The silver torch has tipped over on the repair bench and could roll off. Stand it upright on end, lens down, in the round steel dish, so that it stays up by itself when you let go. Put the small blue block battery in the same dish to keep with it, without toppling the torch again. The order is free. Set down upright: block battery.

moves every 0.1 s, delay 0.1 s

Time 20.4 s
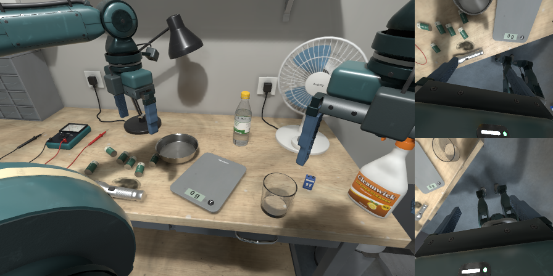C533 R540547298500600499576500434110e593510247 L455563361499600500576501435110e398514313

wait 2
L500501502500500499500
L501502505500501498500
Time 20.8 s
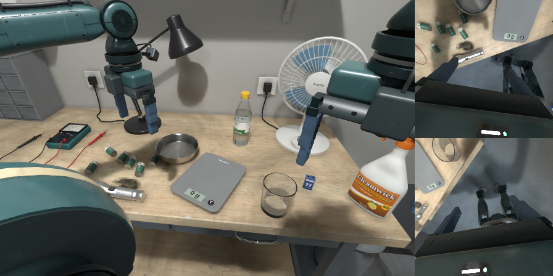C533 R540547298500600499576500434110e593510247 L455563361499600500576501435110e398514313

L502504509500502496500e498512505
L502506512501503495500e497519507
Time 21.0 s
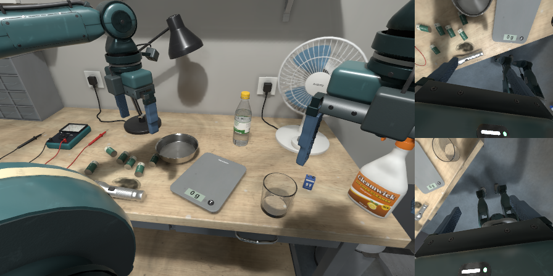C533 R540547298500600499576500434110e593510247 L456563362501600500575499434110e398515314

L503508515501503494500e497524509
L505510517501504492500e499527511
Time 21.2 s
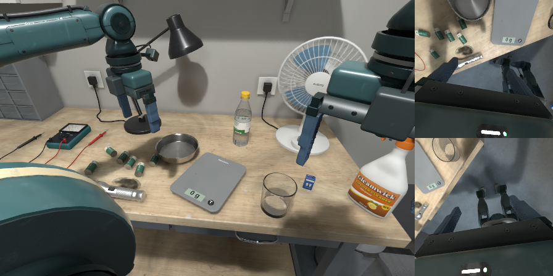C534 R540547298500600499576500434110e593510247 L456565365505600501574497432110e397518315

L507513520501505491500e501531513
L510515523501506491500e504533515
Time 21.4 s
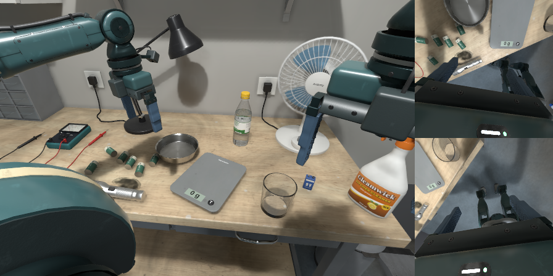C533 R540547298500600499576500434110e593510247 L457567369511599501571492430110e397524317

L513518524501507491500e507537517
L517520524501508490500e511540518
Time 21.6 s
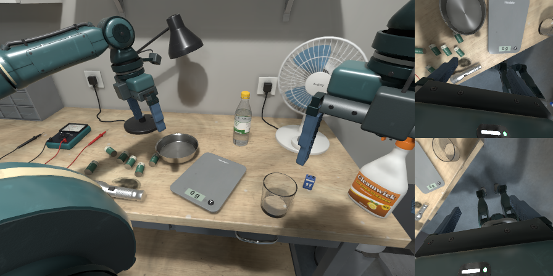C533 R540547298500600499576500434110e593510247 L460570374518598501567488427110e398531320

L522522524501509490500e515542519
L528524524502510490500e522541520
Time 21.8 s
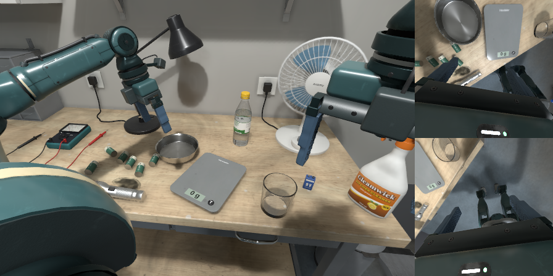C533 R540547298500600500576500434110e593510247 L463574379526597500562484423110e400539324

L535525522502511491500e528538521
L541526520502512491500
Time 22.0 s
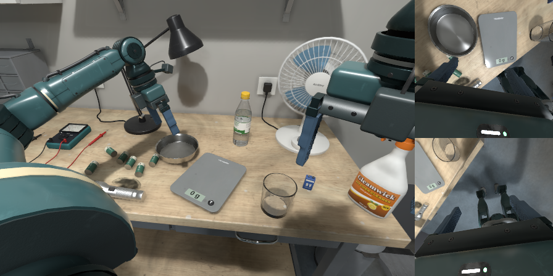C534 R540547298500600499576500434110e593510247 L470579384532595499554480418110e405548329

L548525517502513492500
L554524513502514493500
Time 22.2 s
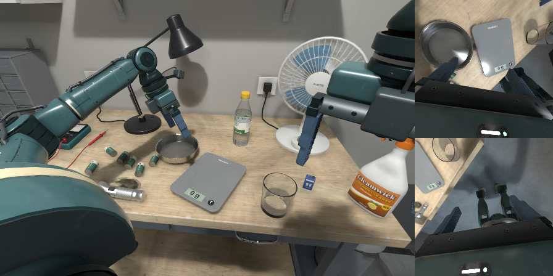C534 R540547298500600499576500434110e593510247 L478584388538592497545478414110e411556333

L560521509502516494500
L564518504503517495500
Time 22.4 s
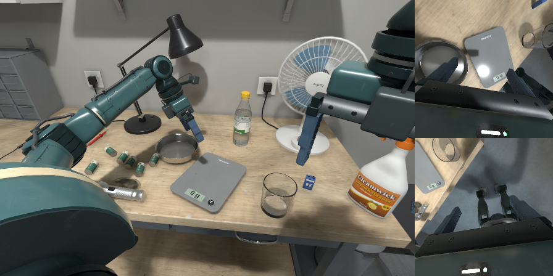C534 R540547298500600499576500434110e593510247 L487588390541591494537477410110e421562337

L567514499504517495500e555517513
L568510495505518496500e556513509
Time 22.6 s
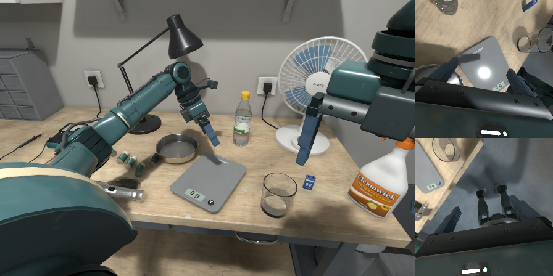C534 R540547298500600499576500434110e593510247 L504593391544589489522478405110e432566341

L568506490505518497500e557507507
L567502486505518499500e556500504
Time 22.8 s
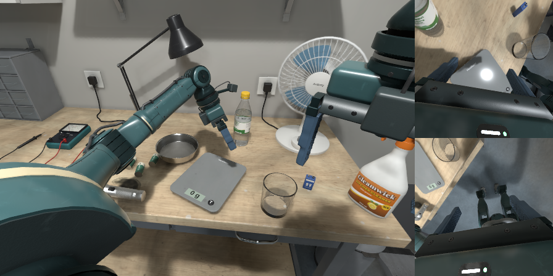C534 R540547298500600499576500434110e593510247 L518594390545588486508481402110e444569343

L564499483506518499500e554498501
L559497481506517499500e550495498
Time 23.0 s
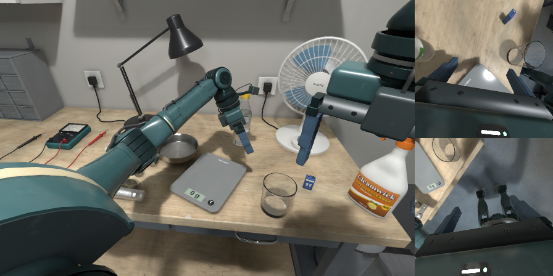C534 R540547298500600499576500434110e593510247 L532595387543589484495484401110e456570344

L554495480506516500500e546493495
L549493479507515500500e542492494
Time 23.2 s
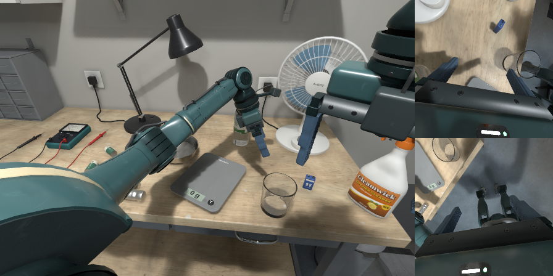C534 R540547298500600499576500434110e593510247 L544594383542589482483488402110e467569343

L543493479507514500500
L536492481506512501500
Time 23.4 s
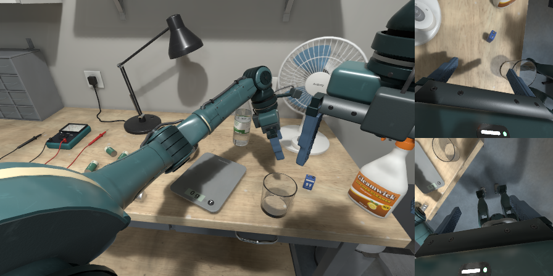C533 R540547298500600499576500434110e592510247 L554592378540590482472493404110e476567342

L529493484505510501500
L523494486504508501500
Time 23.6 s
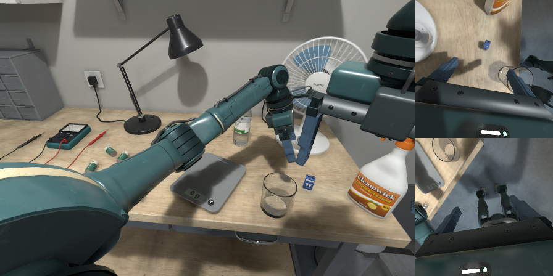C534 R540547298500600499576500434110e593510247 L561591374537591483465497407110e482565341

L517496490503506500500
L510497493502504500500
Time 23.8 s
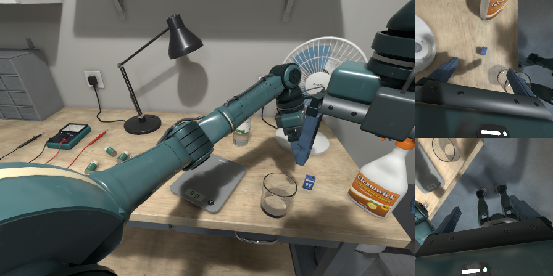C533 R540547298500600499576500434110e593510247 L565590372536592483459499409110e487563340

L505498497
hold
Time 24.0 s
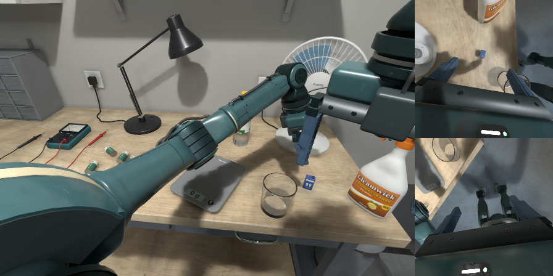C533 R540547298500600499576500434110e593510247 L567589370535592483457500410110e489562339

hold
hold
L502507499500500500460
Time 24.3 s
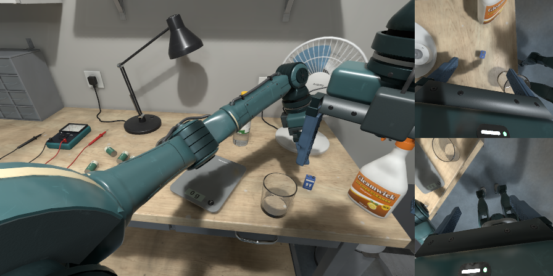C534 R540547298500600499576500434110e593510247 L567589370535592483457500410110e489561339

L505515498500499500460
L509527496500499500460
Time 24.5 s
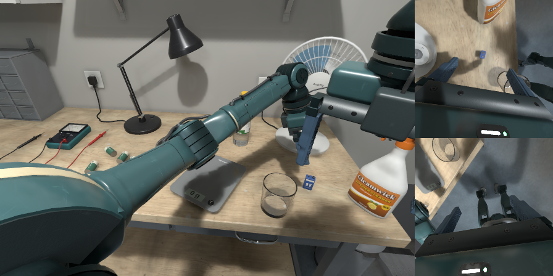C533 R540547298500600499576500434110e593510247 L567589370535592483457500410110e489562339

L512535495500498500460
L513540495500498500460
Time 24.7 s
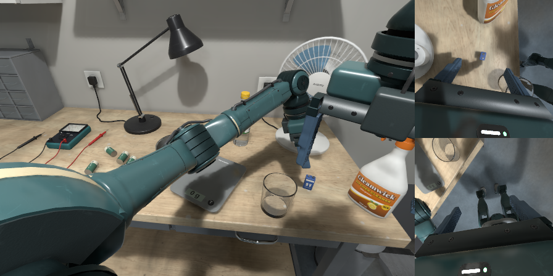C533 R540547298500600499576500434110e593510247 L569595370536592484458500409091e490564338

L512538495500498500465
L510533495
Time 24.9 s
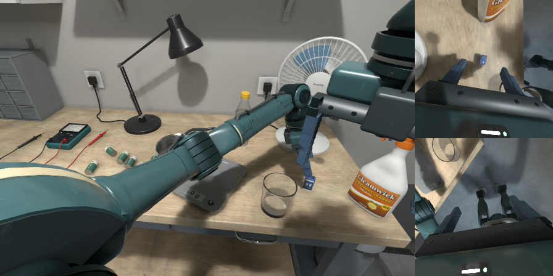C534 R540547298500600499576500434110e593510247 L572603368536592484459500409073e492567336

L508527496
L506521497
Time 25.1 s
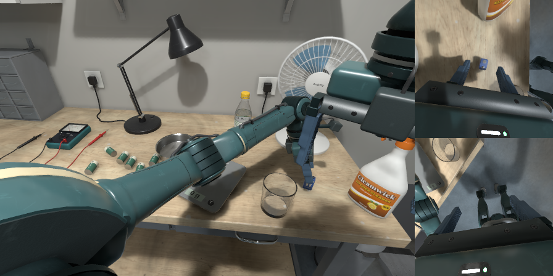C534 R540547298500600499576500434110e593510247 L575610367536592484460500408055e493569334

L505516498
L503510499
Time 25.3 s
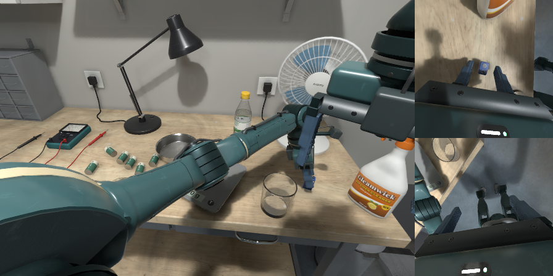C533 R540547298500600499576500434110e593510247 L576615367536592484460500408047e495570333

L501506500
hold
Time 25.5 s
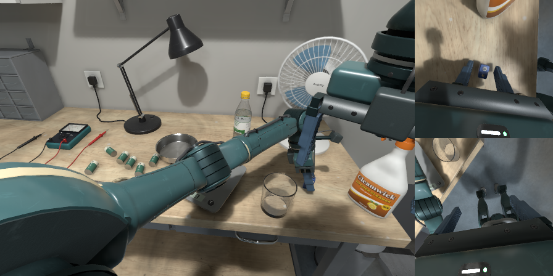C533 R540547298500600499576500434110e593510247 L577618366536592484460500408047e496571332

hold
hold
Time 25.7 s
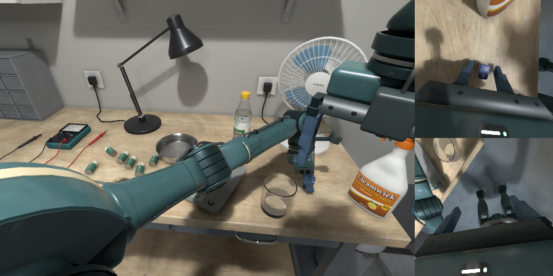C534 R540547298500600499576500434110e593510247 L577618367536592484460500408047e496571332

L501500500500500500460
L500500500500500500460
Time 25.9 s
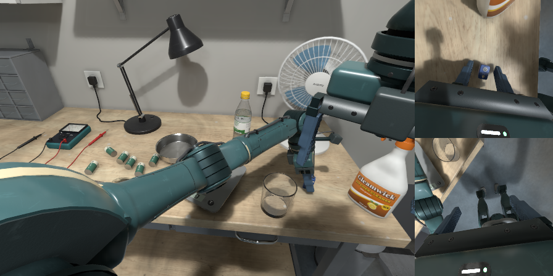C533 R540547298500600499576500434110e593510247 L577618367536592484460500408047e496571332

L500500500500500500460
L500500500500500500465
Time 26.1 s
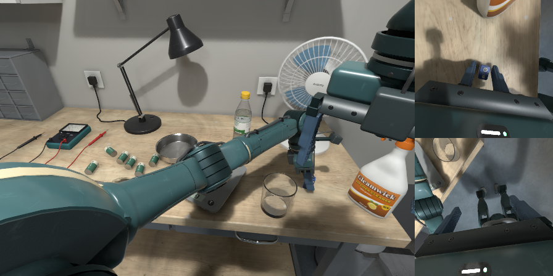C534 R540547298500600499576500434110e593510247 L577618367536592484460500408030e496571332

hold
hold
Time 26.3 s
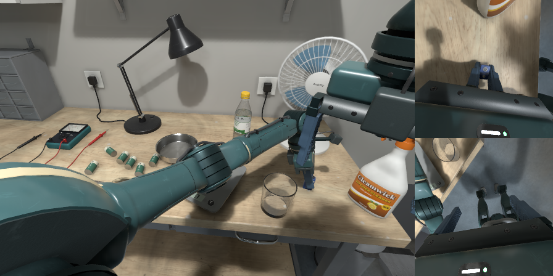C533 R540547298500600499576500434110e593510247 L577618367536592484460500408017e496571332

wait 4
L500496500
L499492500
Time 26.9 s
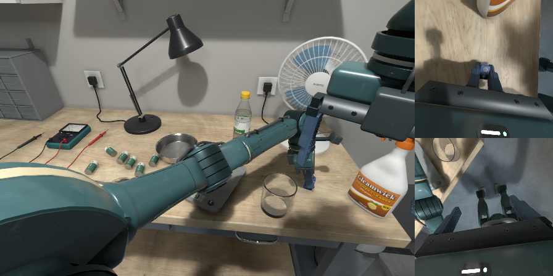C534 R540547298500600499576500434110e593510247 L577618367536592484460500408016e496571332

L495484502
L490479504
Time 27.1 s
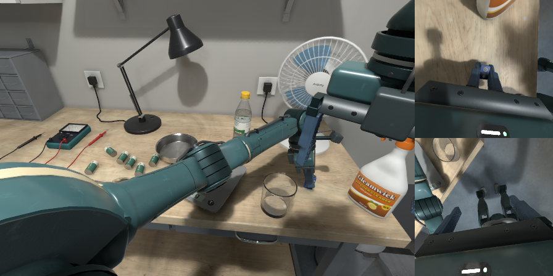C534 R540547298500600499576500434110e593510247 L577617366536592484460500408016e496571332

L478476509
L467478513499501500500
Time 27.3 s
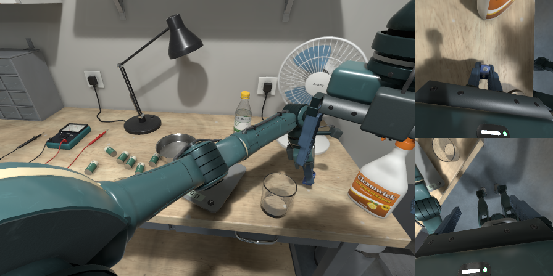C533 R540547298500600499576500434110e593510247 L575613367536592485460500408016e494570333

L456484517
L451490518499502500500
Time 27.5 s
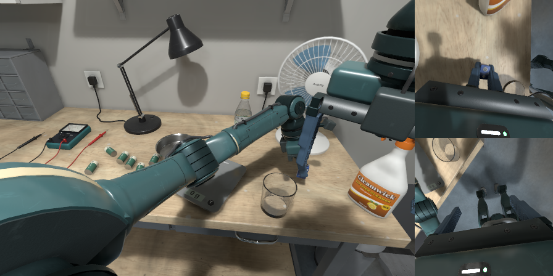C533 R540547298500600499576500434110e593510247 L570609369536592485460500408016e488571336

L449494519
L448496519
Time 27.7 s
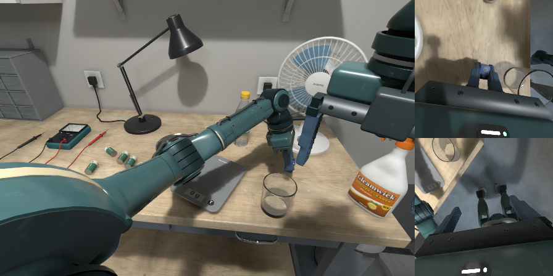C534 R540547298500600499576500434110e593510247 L558605374536592484459500409016e480572339

L448498519500501500500
L448498519
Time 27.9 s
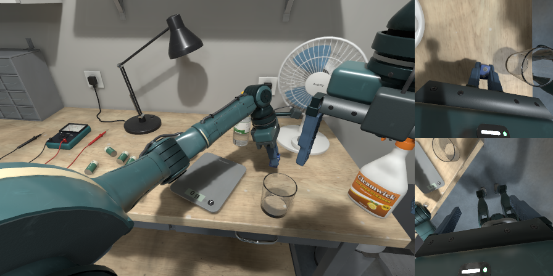C534 R540547298500600499576500434110e593510247 L547604378536592483458500409016e472573341

L448498519500502500500
L448498519
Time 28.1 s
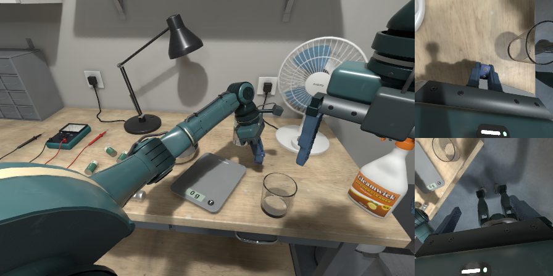C534 R540547298500600499576500434110e593510247 L537604382536592483458500409016e464574342

L448498520
L448498520500501500500
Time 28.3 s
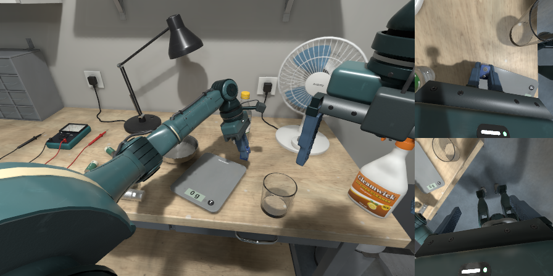C534 R540547298500600499576500434110e593510247 L526604386536592483456500410016e457574342

L448498519
L448498519500501500500
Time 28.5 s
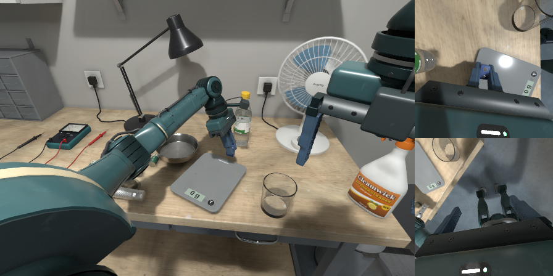C534 R540547298500600499576500434110e593510247 L515603390535592483456500410016e451573342

L448499519500501500500
L448499519
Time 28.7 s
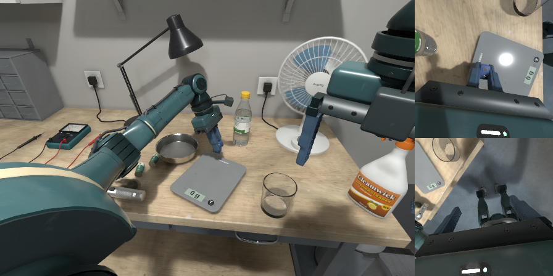C534 R540547298500600499576500434110e593510247 L504603394535592483455500411016e445571342

L451501518500501500500
L455502517500501500500
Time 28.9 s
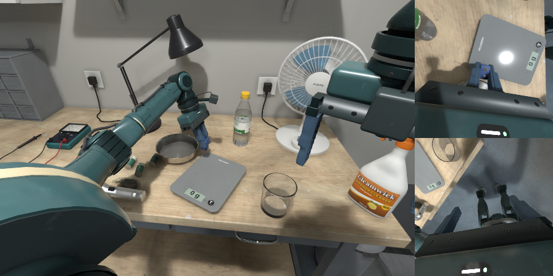C534 R540547298500600499576500434110e593510247 L493603398535592482455500411016e441569342

L467504512
L479505507500501501500
